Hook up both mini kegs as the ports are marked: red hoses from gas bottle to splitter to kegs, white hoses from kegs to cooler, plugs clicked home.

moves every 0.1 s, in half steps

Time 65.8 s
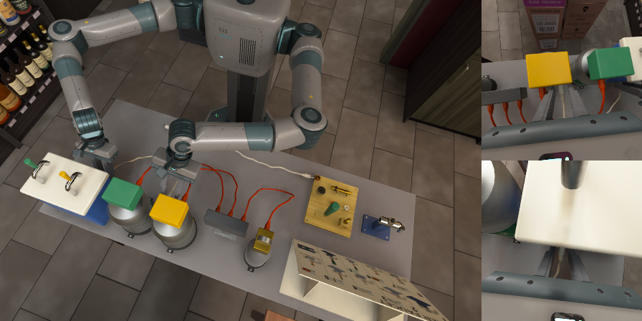C564 R384753351495595468405506532032e358678452 L453717323474593474407483531033e553665359

R502498501
R503494503 L503492503
R506474513 L508470512
R511452526500504500500 L517446526501496502500
R523438546499516498500 L545440544502482501500
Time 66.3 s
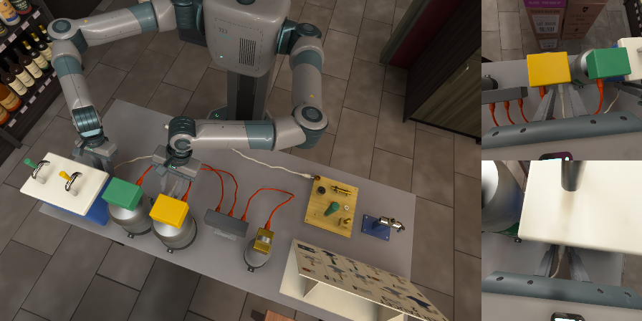C564 R385751352495595468405506532032e357677453 L453715324474593474407483531033e554663359

R533442561498528499500 L573450557503468503500
R539456568497538497500 L597472561505458503500
R541470566499544496500 L613488557505454503500
R543480559499546496500 L622502552507452502500
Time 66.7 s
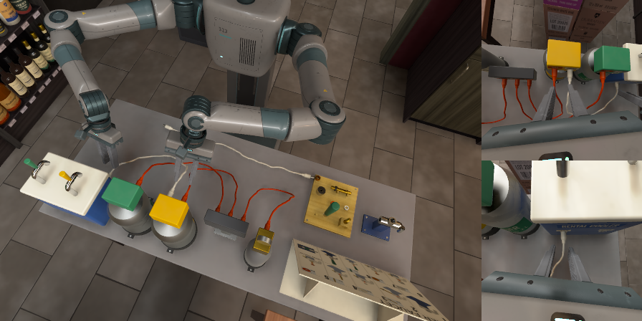C564 R390742362490594468413508549032e355673458 L466708334478593471403480512033e565658359

R542486555499546496500 L630512546506450500500
R543490551499546496500e504486493 L640520541506450500500
R542492549498546494500 L644528534504452499500
R544494546498546494500 L646536527504456499500
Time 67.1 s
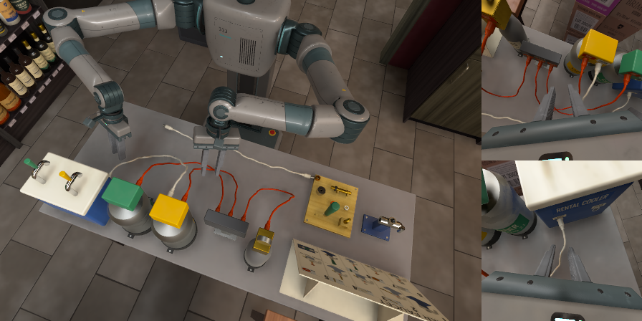C564 R396740370485594470429510569032e355671458 L487710340485594468403479485033e581658360

R545496544498546494500 L646542521504458499500
R546498539498546494500 L645546517504460499500
R545500537500548494500 L644546513503460497500e607522527
R545500536500548494500 L642546511503460497500
